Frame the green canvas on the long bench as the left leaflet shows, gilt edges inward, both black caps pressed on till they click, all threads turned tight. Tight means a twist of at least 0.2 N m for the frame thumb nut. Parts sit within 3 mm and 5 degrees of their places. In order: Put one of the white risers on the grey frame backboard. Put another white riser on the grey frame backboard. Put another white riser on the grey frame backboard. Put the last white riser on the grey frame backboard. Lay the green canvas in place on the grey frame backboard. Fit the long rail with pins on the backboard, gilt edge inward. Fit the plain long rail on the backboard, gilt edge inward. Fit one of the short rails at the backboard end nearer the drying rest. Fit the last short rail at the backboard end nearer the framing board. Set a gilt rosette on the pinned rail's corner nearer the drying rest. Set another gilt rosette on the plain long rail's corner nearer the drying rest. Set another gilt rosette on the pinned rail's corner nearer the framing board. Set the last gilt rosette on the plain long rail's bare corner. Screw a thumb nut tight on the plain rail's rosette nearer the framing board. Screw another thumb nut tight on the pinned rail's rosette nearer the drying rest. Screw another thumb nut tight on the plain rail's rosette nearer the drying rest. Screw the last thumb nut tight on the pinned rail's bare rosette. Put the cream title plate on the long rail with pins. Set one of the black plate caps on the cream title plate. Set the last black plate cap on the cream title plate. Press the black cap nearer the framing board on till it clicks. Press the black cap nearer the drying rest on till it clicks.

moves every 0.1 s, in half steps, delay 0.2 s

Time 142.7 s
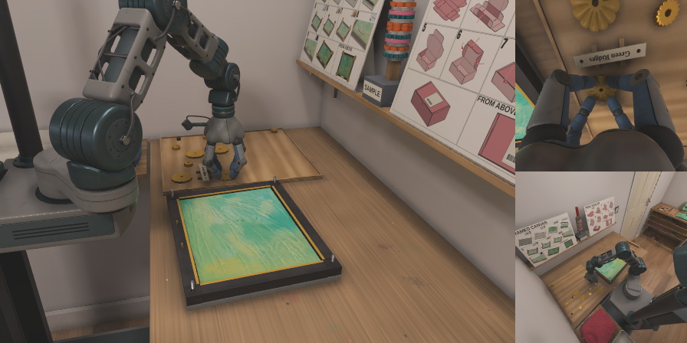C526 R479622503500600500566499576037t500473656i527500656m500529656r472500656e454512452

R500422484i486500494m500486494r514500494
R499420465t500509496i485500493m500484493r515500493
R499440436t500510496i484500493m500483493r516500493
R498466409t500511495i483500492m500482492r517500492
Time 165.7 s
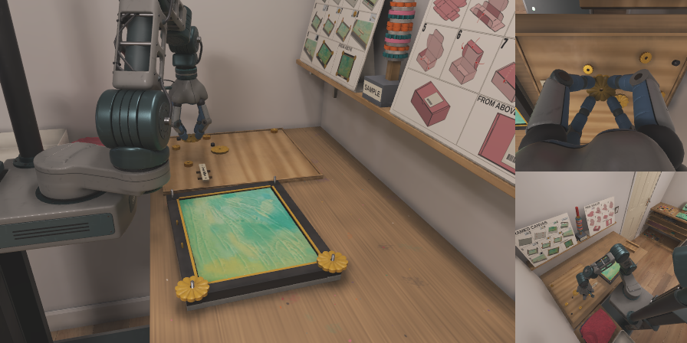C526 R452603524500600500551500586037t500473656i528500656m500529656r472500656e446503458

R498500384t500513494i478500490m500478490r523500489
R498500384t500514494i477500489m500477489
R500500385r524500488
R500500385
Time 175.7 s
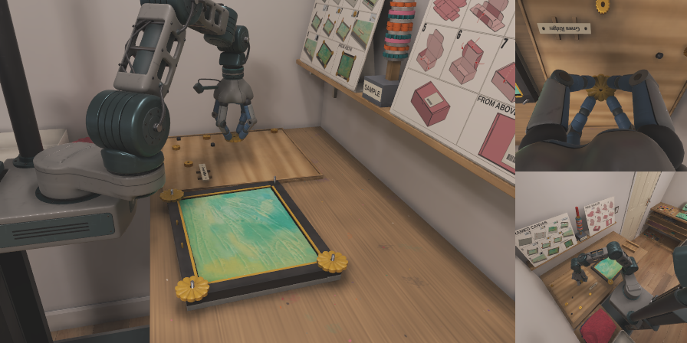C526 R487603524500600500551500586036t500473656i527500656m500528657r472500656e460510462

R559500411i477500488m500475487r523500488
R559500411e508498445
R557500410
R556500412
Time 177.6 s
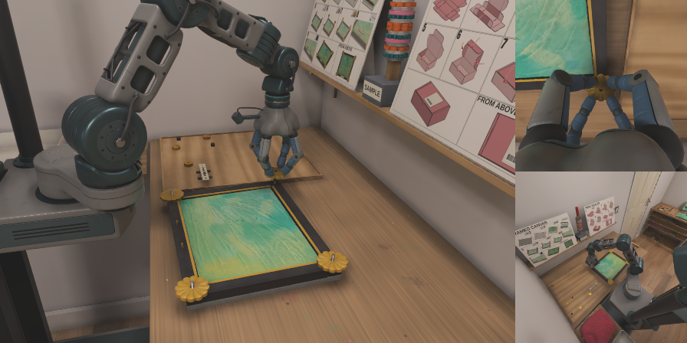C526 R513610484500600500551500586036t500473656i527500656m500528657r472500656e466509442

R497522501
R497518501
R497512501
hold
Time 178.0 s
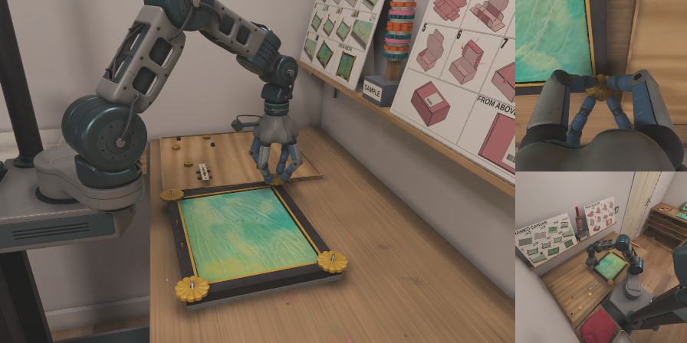C526 R512615484500600500551500586036t500473656i527500656m500528657r472500656e467511443

R498500499500500500500
hold
hold
Rt500514494i479500490m500478489r521500490
Rt500505497i490500495m500489495r510500495
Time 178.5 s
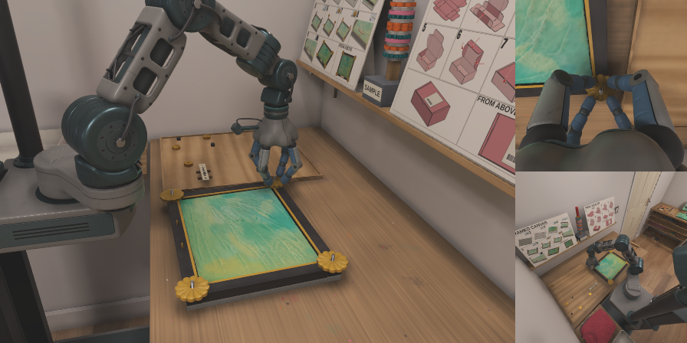C526 R512616484500600500551500586036t500473656i527500656m500528657r472500656e467511443

Rt500495500i503500500m500503500r497500500
Rt500492501i508500501m500508501r493500501
Rt500491502i510500502m500509501r491500502
Rt500495501i507500501m500509501r494500501
Rt500499500m500503500
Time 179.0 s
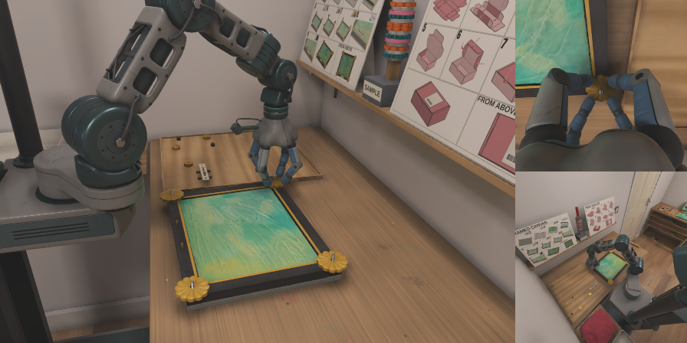C526 R512616484500600500551500586049t500466657i533500657m500533657r467500657e467511443

hold
R499484502m500499500
R501456503i499500500m500499500
R502446522
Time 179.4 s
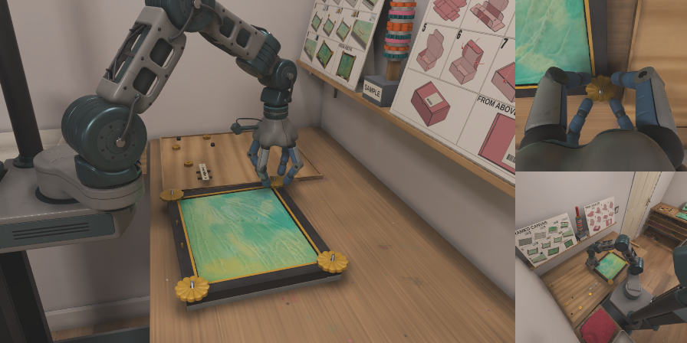C526 R512616484500600500551500586053t500464657i536500657m500537657r464500657e467511443

R500458557501498498500
R500478590501498498500e509516546
R501492604504498497500
R502498607
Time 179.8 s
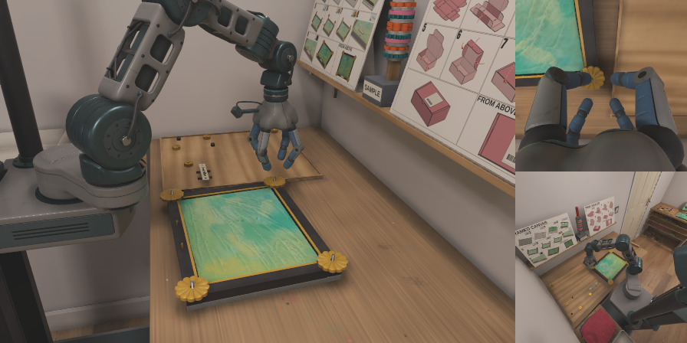C526 R512606494501600501551499586053t500464657i535500657m500536657r464500657e467510447

R500500610504498497500
R500502610504498497500
R501500608504498497500
R503500609504500497500
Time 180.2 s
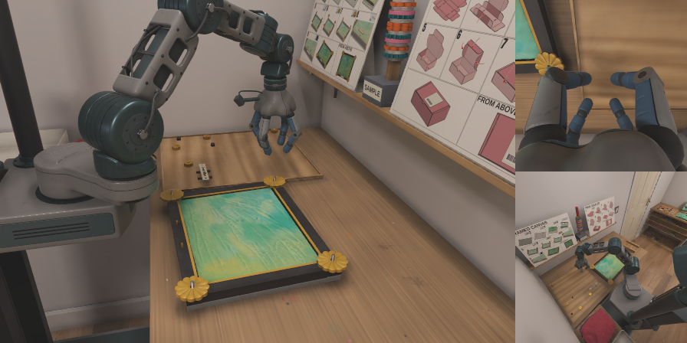C526 R513606517502600503549497587053t500465657i535500657m500536657r464500657e471515461

R501500608505498496500
R501500608
R499500607504498497500
R500502610504498497500e504544578
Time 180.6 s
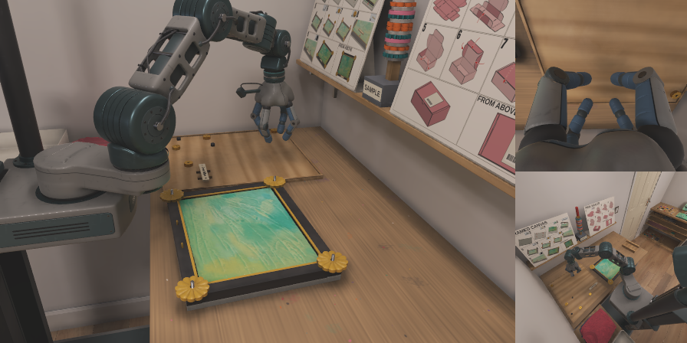C526 R514606537503600505549494587052t500465657i535500657m500536657r464500657e473519474

R501500608505498496500
R502500607505500496500
R501500608505500496500
R500502610504498497500
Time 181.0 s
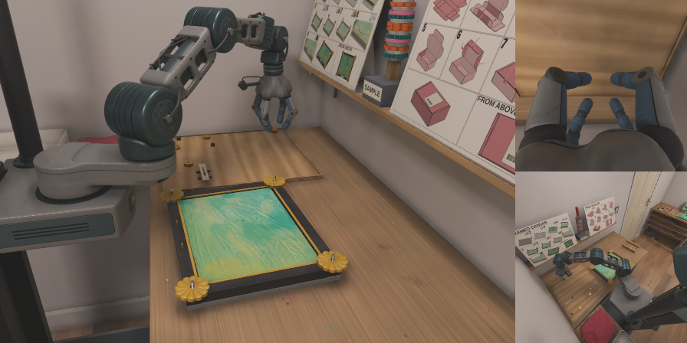C526 R514606562505600507548491587052t500465657i535500657m500536657r464500657e475530496

R503500609504498497500
R502512599505498496500
R500530582
R501542556
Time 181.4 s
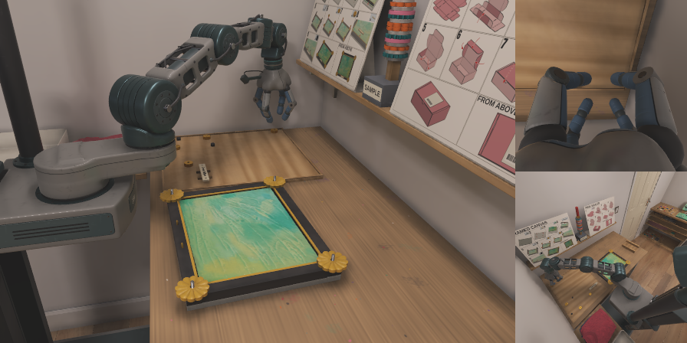C526 R515606582506599509547489588052t500465657i535500657m500536657r464500657e474539512

R503546527
R502534508
R503514499503500499500
hold
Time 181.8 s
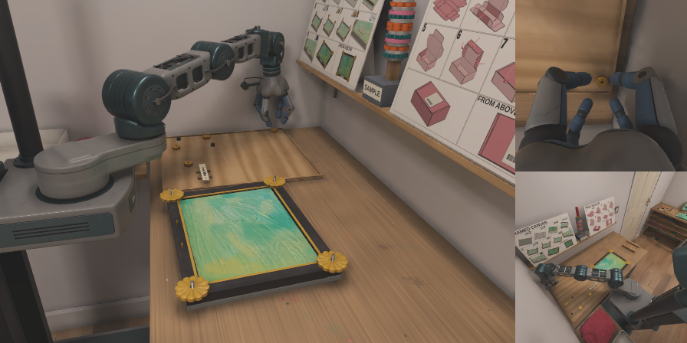C526 R515615592507599510546488588052t500465657i535500657m500536657r464500657e470552525

R500500500
hold
hold
hold
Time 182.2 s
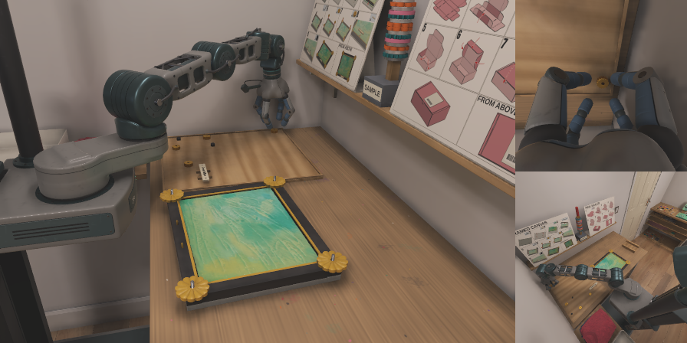C526 R515616592507599511546487588052t500465657i535500657m500536657r464500657e471552524

R500514500t500504500i496500500m500496500r504500500
R503528499
R503534499t500504500i496500500m500496500r504500500
R501530498t500504500i496500500m500496500r504500500
R498518499t500503499i495500499m500495499r505500499
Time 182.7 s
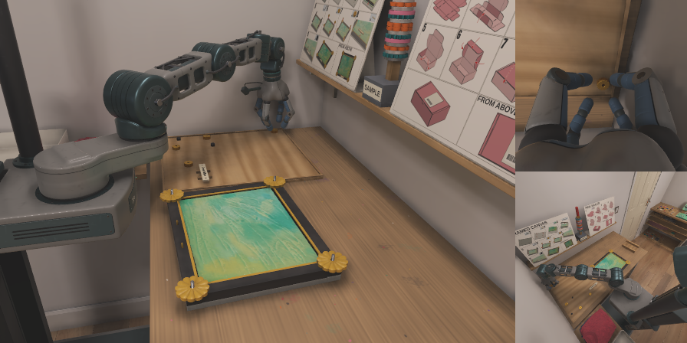C526 R515618592507599511546487588047t500467657i533500657m500533657r467500657e471553524

Rt500511496i484500494m500483494r516500494
Rt500503500i496500499m500496499r504500499
Rt500507498i489500496m500489496r511500496
Rt500494502i509500503m500508503r493500503
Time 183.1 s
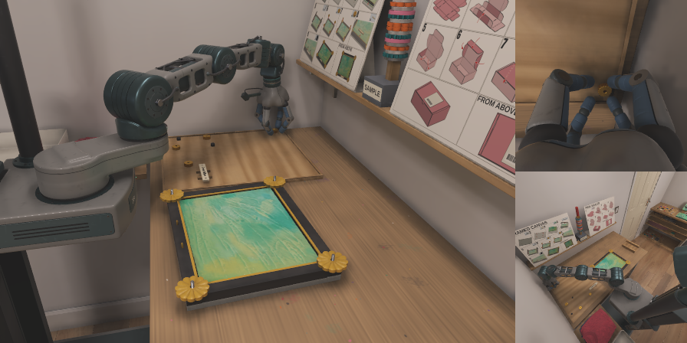C526 R515622592507599511546487588027t500476655i522500654m500523655r477500654e471554524

Ri510500504m500510504
Rt500494502i512500504m500512504
Ri504500501m500505501
Rt500503501i495500500m500495500r503500501
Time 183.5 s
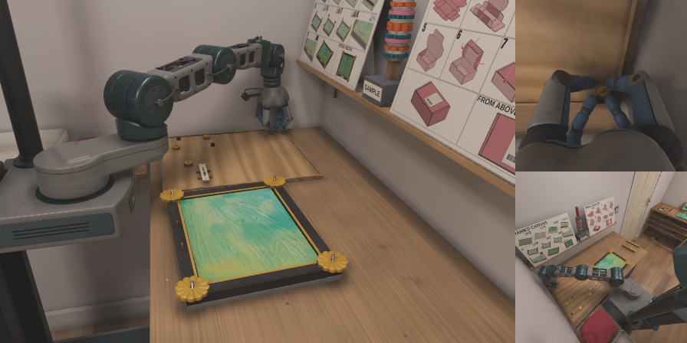C526 R515622592507599511546487588037t500473656i528500657m500528657r473500656e472554524

hold
Rt500504501i494500500r504500501
Rt500505500i494500500m500494500r505500500
Rt500506500i494500500m500494500r506500500
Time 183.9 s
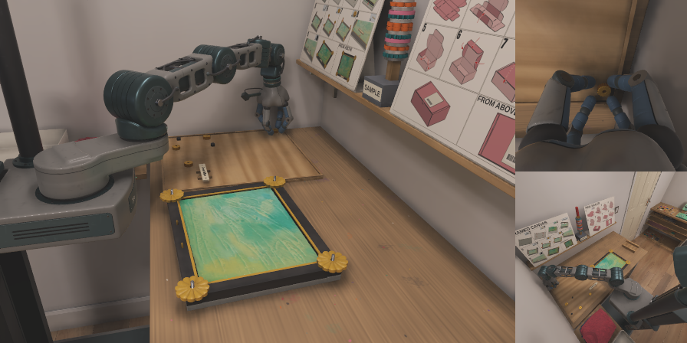C526 R515622592507599511546487588034t500474657i527500658m500527658r474500658e472554524

Rt500506500i494500500m500499500r506500500
Rt500506500i500500499r506500500
Rt500506500i500500499r506500500
Rt500506499m500500499r501500499
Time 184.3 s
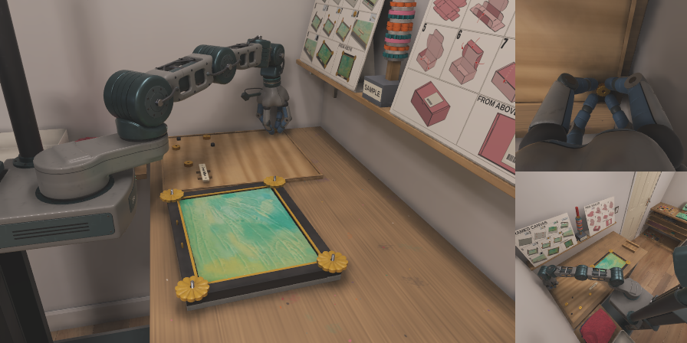C526 R515622592507599511546487588024t500481658i522500658m500524658r481500658e472554524

Rt500502499i497500499m500497499r503500499
Rt500506496i487500495m500487495r512500494
Rt500512493i479500490m500478490r521500489
Rt500513493i478500489m500478489r522500488
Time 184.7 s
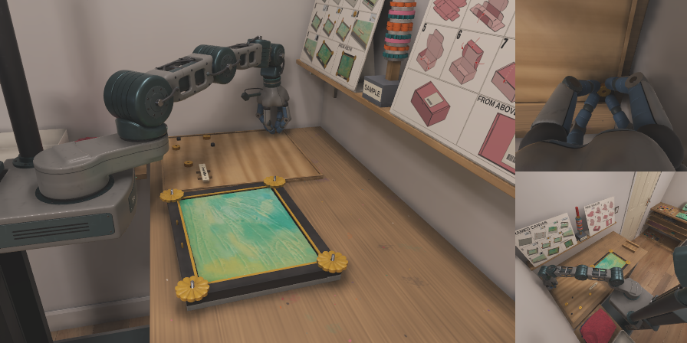C526 R515622592507599511546487588020t500485658i522500658m500524658r483500658e472554524

Rt500508496i484500492m500490496r516500492
R500498500m500491496
R500488500e500504500
R497484496497500501500
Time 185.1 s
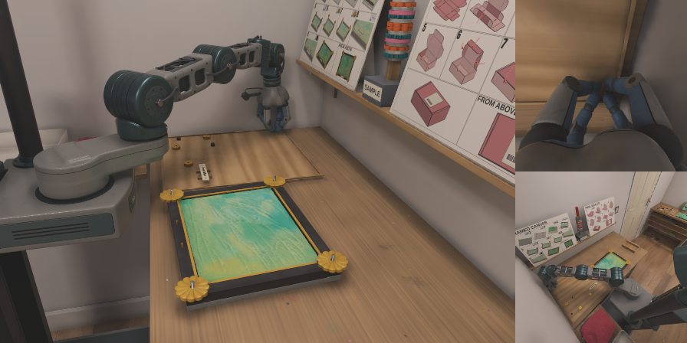C526 R515622592507599511546487588012t500487656i520500657m500518656r485500657e472554524

R492484486495500502500
R486492481494500503500
R484498475493500505500
R483502472492500507500
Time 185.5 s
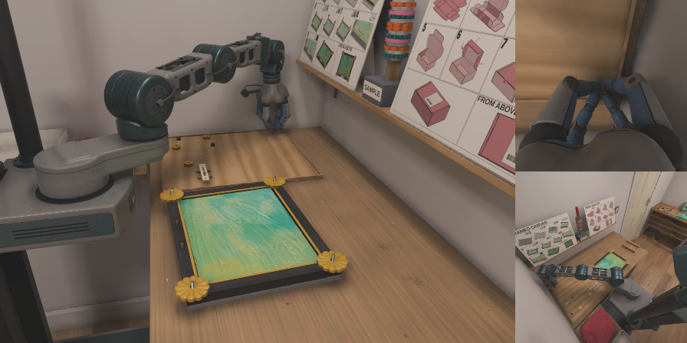C526 R514619590506599508546490588012t500487656i520500657m500518656r485500657e471552523

R482500474489500508500
R483504477490500506500
R488510480493500505500
R493510487
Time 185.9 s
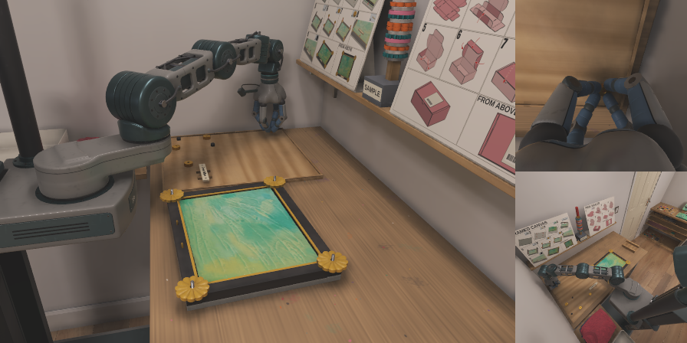C526 R510619585502600502546497588012t500487656i520500657m500518656r485500657e472550522

Ri484499492m500491496r515499491
Ri484499492r515499491
R500500500i484499492r515499491
Rt500506497i486499493m500493497r513499493
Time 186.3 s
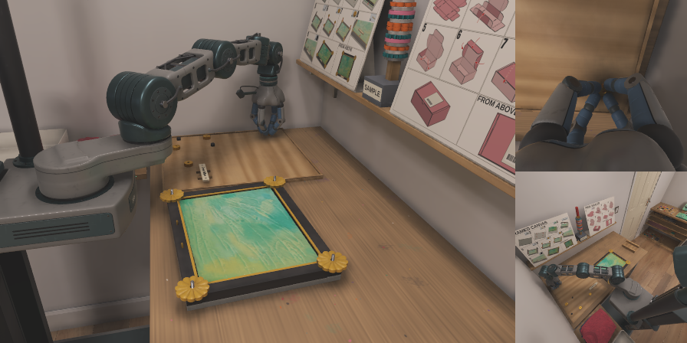C526 R509621583500600500546500589012t500487656i520500657m500518656r486500657e472550521

Rt500503499i491499496m500495498r505499498
Rt500501500i497500499m500498499r502500499
Rt500499500i501500500m500501500r499500500
Rt500497500i503500500m500503500r497500500
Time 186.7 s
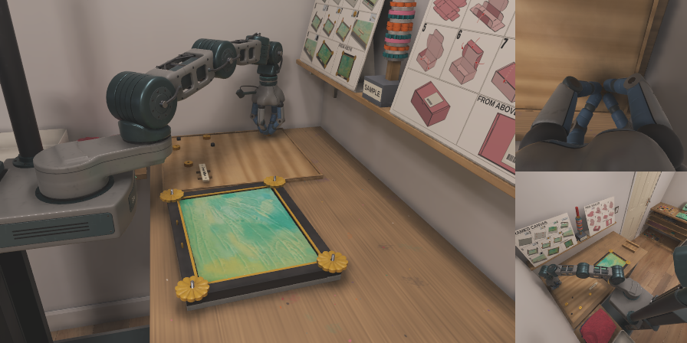C526 R509621583500600500546500589012t500488656i519500657m500518656r488500655e472550521

Rt500495500i505500500m500506500r494500500
Rt500484501i512500500m500514501r486500501
Rt500487501m500513501r487500502
Ri504500500m500505501
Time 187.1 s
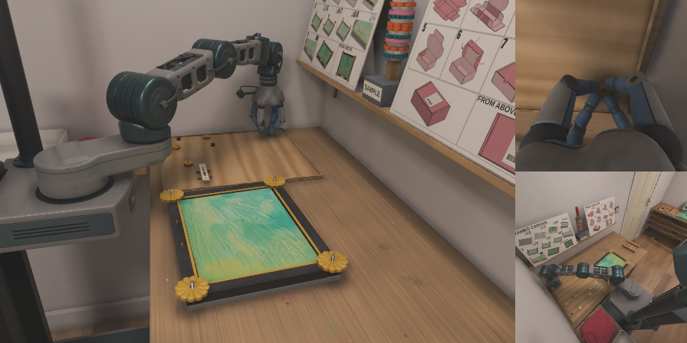C526 R509621583500600500546500589025t500480656i525500657m500525656r482500655e472550521

Ri499500500m500499500r495500501
Rm500497500
hold
hold
R497500505
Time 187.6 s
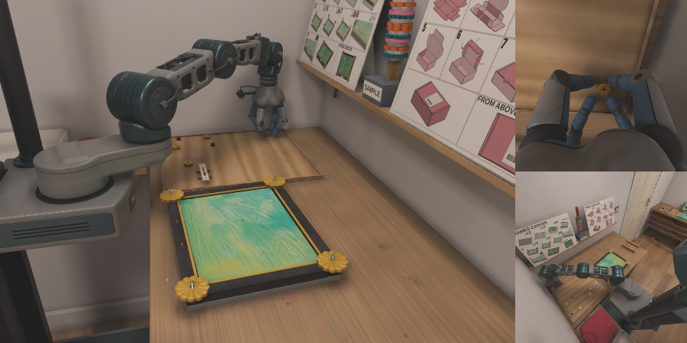C526 R509621583500600500546500589038t500472657i529500657m500529657r472500657e472550521

R495502509
R495508509
R499514502
R503510499
R500504500
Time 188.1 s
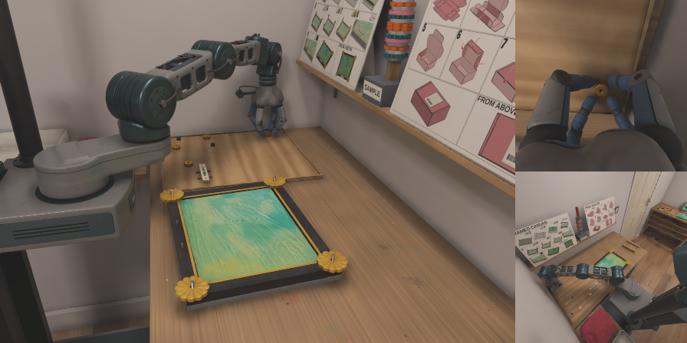C526 R508622584500600500546500589037t500472657i529500657m500528657r472500657e471551522

hold
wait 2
Rt500504500i496500500m500496500r504500500
hold
Rt500504500i496500500m500496500r505500500
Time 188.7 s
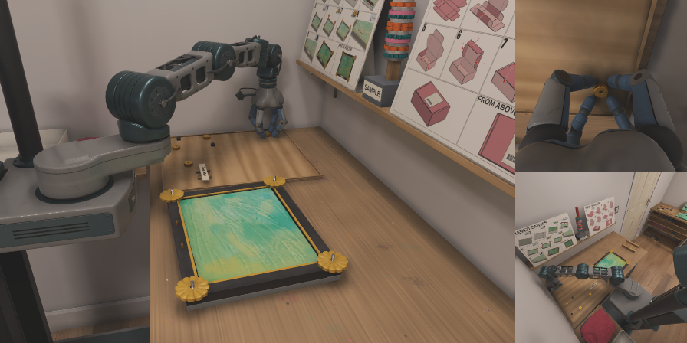C526 R509623584500600500546500589037t500472657i529500657m500528657r471500657e471551522

Rt500504501i496500501m500496501r505500500
Rt500504500i496500500m500496500r506500499
Rt500505500i495500500m500495500r506500499
Rt500505500i495500500m500495500r506500500
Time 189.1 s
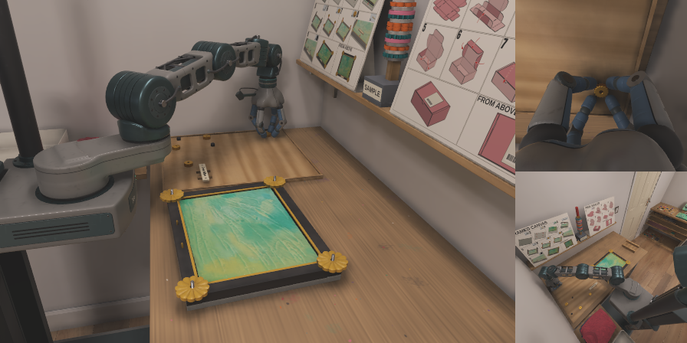C526 R509623584501600500546500589026t500478658i524500658m500523658r474500658e471551522

Rt500500499i495500500m500499500r505500500
Rt500504498i496500498m500495497r504500498
Rt500510495i487500493m500486493r513500493
Rt500515493i479500488m500477488r521500488
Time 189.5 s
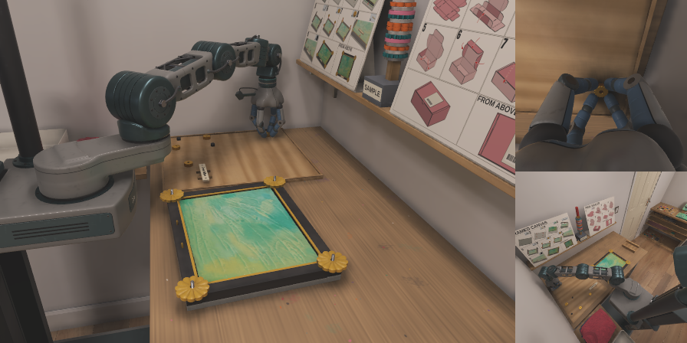C526 R508623584500600500546500589023t500480657i520500658m500521658r479500658e471551522

Rt500516492i477500487m500475487r523500487
R501484498
R501454498m500476487
R500424491500496500500
R500412475500486500500
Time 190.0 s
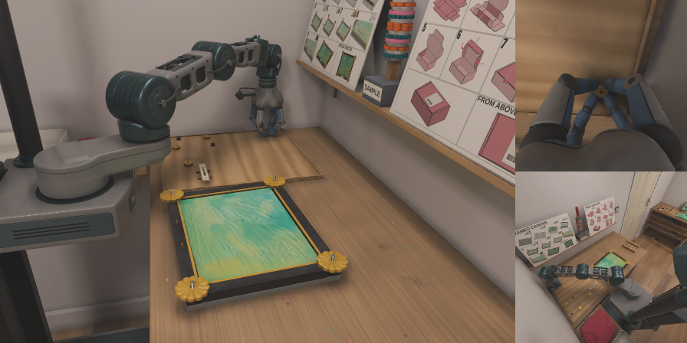C526 R508621584500600500546500589019t500481657i519500657m500520657r480500657e471549522

R504424447500472500500e512440445
R506450416500456500500
R507476394499444502500
R506490384499438502500
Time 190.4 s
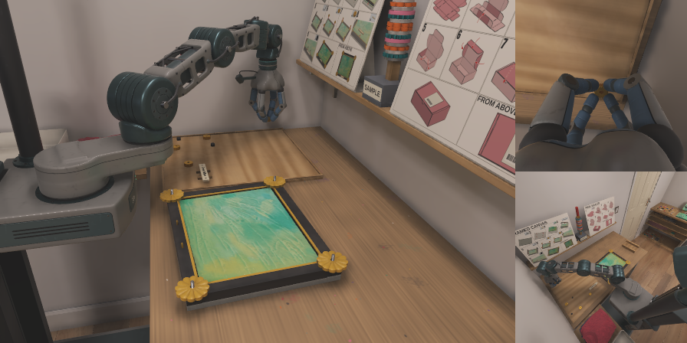C526 R509605577501600500533499594019t500481657i519500657m500520657r480500657e473537511

R504496383499436502500
R505498381499436502500
R506500382497436501500
R508500383497436501500
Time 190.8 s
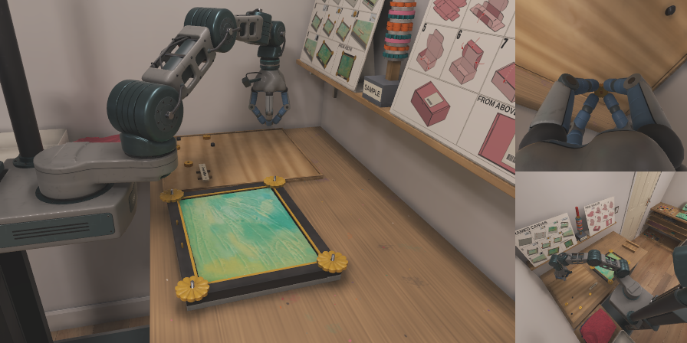C526 R510603553501600501489499599019t500481657i519500657m500520657r480500657e474525488

R506500384500436500500e491468406
R506498384500436500500e489472409
R506498382499438502500e486472410
R507498385497438501500
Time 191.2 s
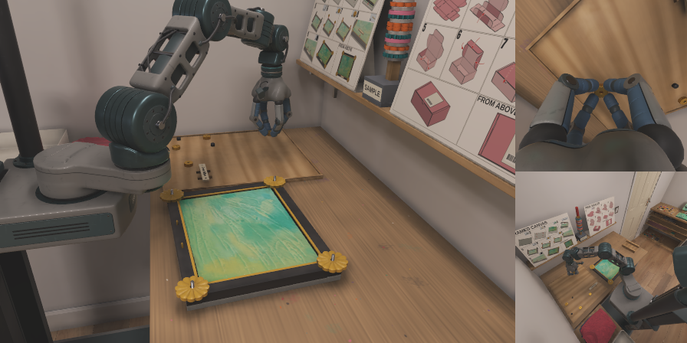C526 R511603528501600501446500584019t500481657i519500657m500520657r480500657e471517468

R506500384497436501500
R506500384500436500500
R506502387500438500500
R507506389497440501500
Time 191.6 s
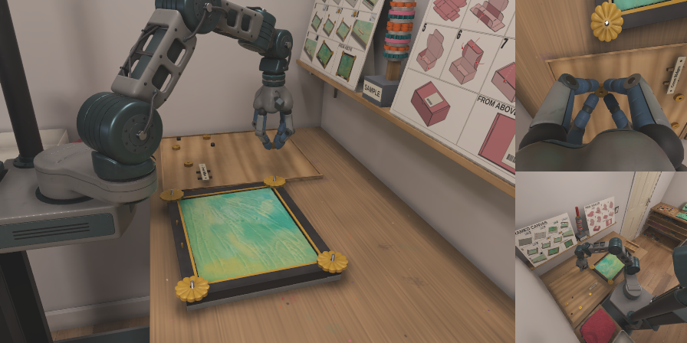C526 R512603507501600500417500556019t500481657i519500657m500520657r480500657e468513455

R504518415497452501500
R503534458
R501534489500492500500
R500518500
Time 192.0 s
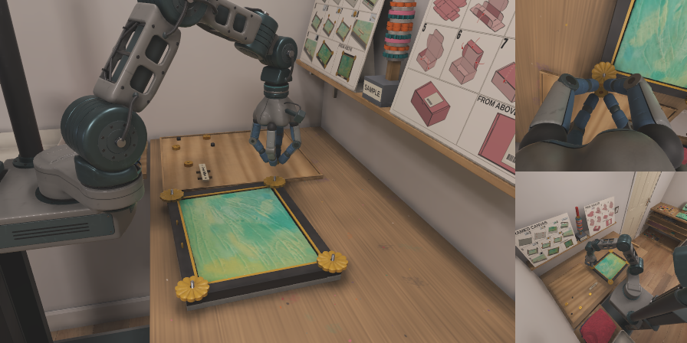C526 R513605485501600500402500518019t500481657i519500657m500520657r480500657e464509441

hold
hold
hold
hold
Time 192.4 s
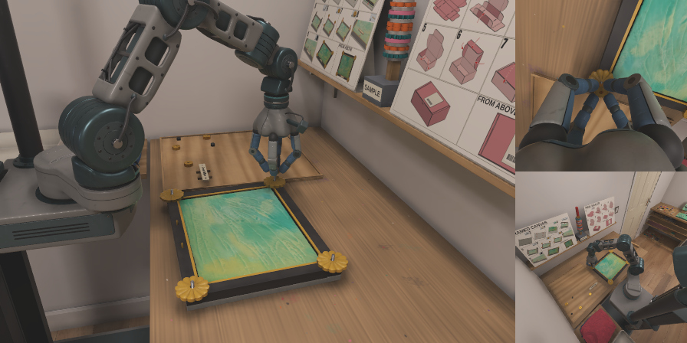C526 R513609484500600500401500515019t500481657i519500657m500520657r480500657e465510441

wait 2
R502502501500478500500
R502506501499454502500
R502508501499438502500
R500508500500432500500e499510497
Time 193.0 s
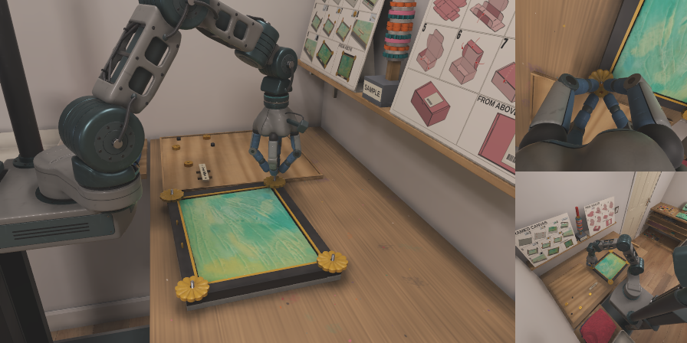C526 R513610484500600500400500509019t500481657i519500657m500520657r480500657e465510441

R500508500500438500500
R501510498500450500500
R502516501500472500500
R500520500500490500500
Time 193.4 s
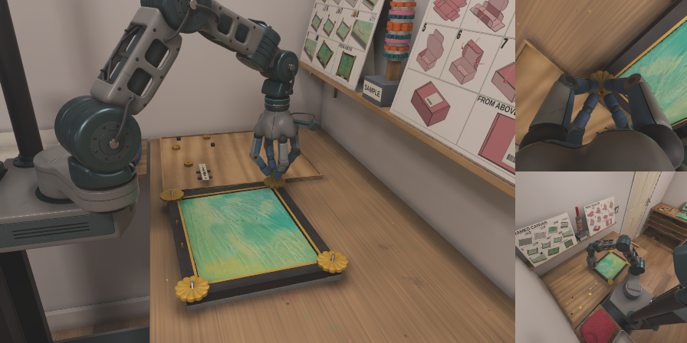C526 R513611484500600500408500461019t500481657i519500657m500520657r480500657e466512442

R498514499
hold
hold
R499504502500548500500t500514493
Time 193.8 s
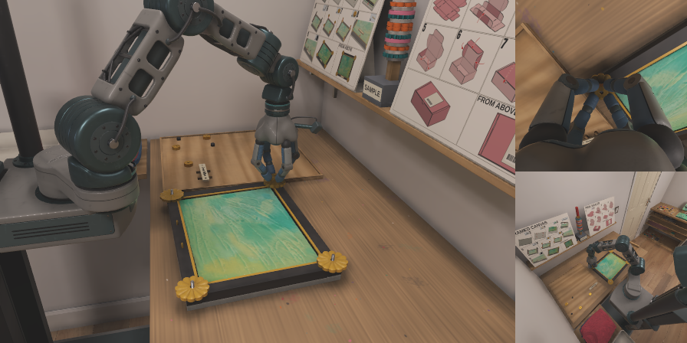C526 R513614484500600500412500453019t500482657i519500657m500520657r480500657e467512442

R499504502500594500500
R499504502500614500500
R499504502500616500500
R499504502500618500500e500504500
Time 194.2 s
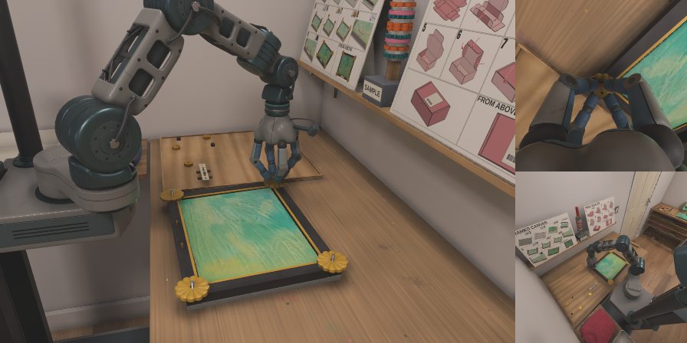C526 R513614484500600500400500493019t500481657i519500657m500520657r480500657e467512442

R499504502500618500500
R501504503500618500500
R502504501500618500500
R502504501500618500500
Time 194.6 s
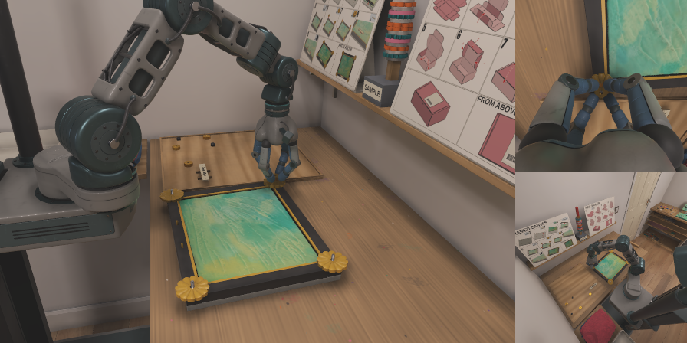C526 R513614483500600500421500561019t500481657i519500657m500520657r480500657e467512442

R502504501500618500500e502504501
R502504501500618500500
R502504501500618500500
R503504502500618500500
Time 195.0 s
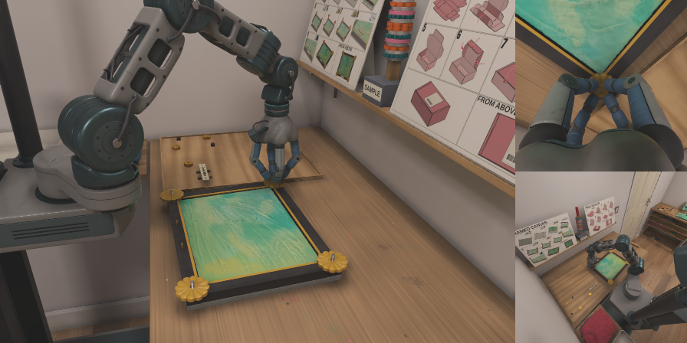C526 R513614483500600500502500600019t500481657i519500657m500520657r481500657e467512442

R503502502500618500500
R503502502500620500500e502502501
R503504502500620500500
R502502501500618500500
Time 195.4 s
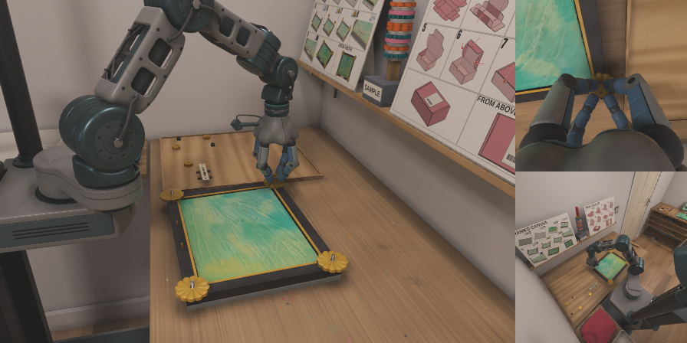C526 R513614484500600500568500573019t500481657i519500657m500520657r480500657e467511443

R503502499500618500500
R503502499501618498500e499506497
R503502499501618498500
R503502499500618500500
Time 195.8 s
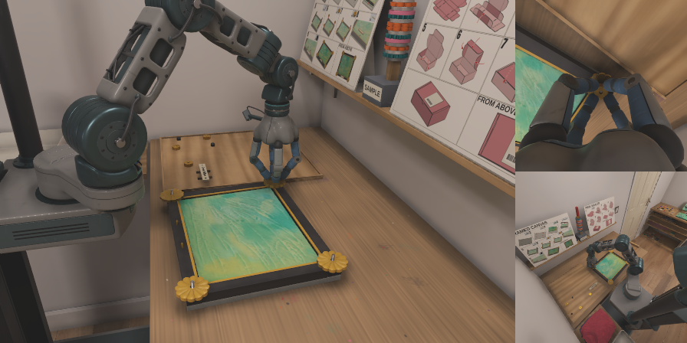C526 R513614484499600500599500487019t500481657i519500657m500520657r480500657e467511443

R503504499500618500500
R503502499500618500500
R503502499500620500500
R503502499500620500500
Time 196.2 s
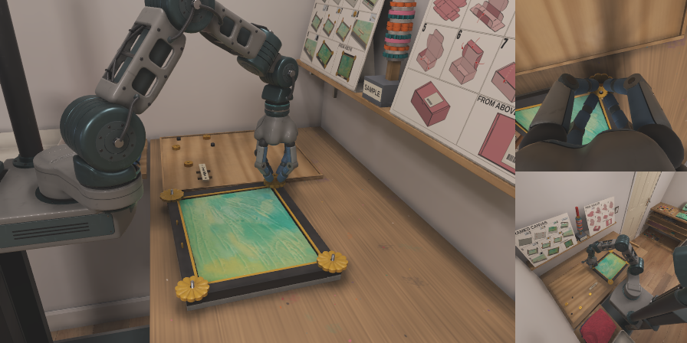C526 R513614484500600500558500418019t500481657i519500657m500520657r480500657e468511443

R501502498498618499500e498504499
R501502498498618499500
R501502498500610500500
R500502500500570500500
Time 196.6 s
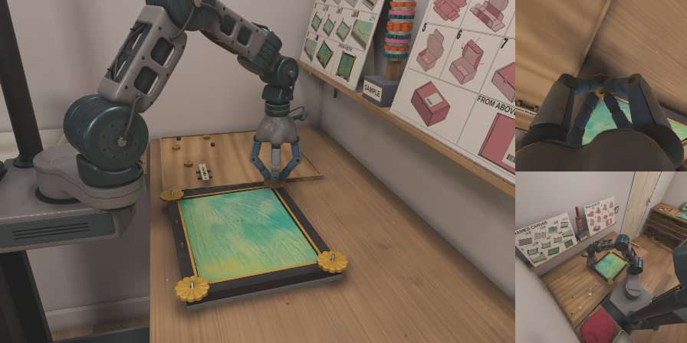C526 R513614484500600500477499403019t500481657i519500657m500520657r480500657e468511443

R500502500500528500500
hold
hold
Rt500510495i482500490m500482490r517500490
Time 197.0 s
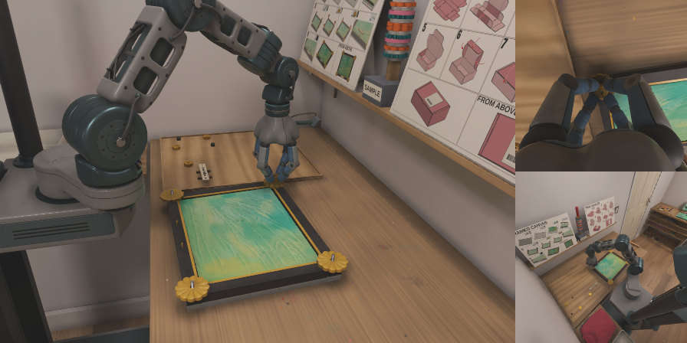C526 R513614484500600500439500421019t500481657i519500657m500520657r480500657e468511443

R500502500500498500500t500504498i494500497m500494497r506500497
R500502500500496500500t500499500i501500500m500501500r499500500
R500502500500486500500t500497500i503500500m500503500r497500500
R500502500500450500500t500495500i505500500m500505500r495500500
R500502500500410500500t500493500i507500500m500506500r493500500
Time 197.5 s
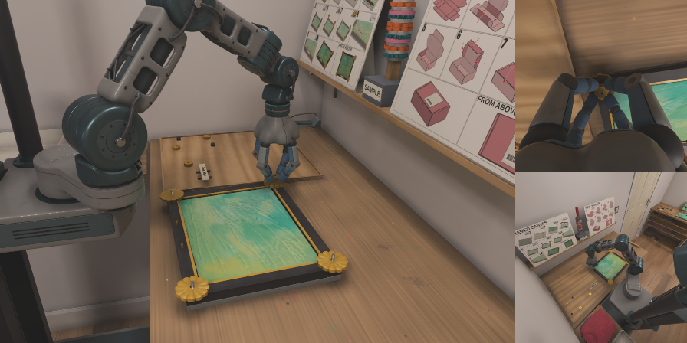C526 R513614484500600500441500420023t500480657i521500657m500522658r479500657e468511443

R500498500500390500500r496500500
R500498500500384500500i503500500m500502500e496506495
R500500500500384500500
R501500498502384501500
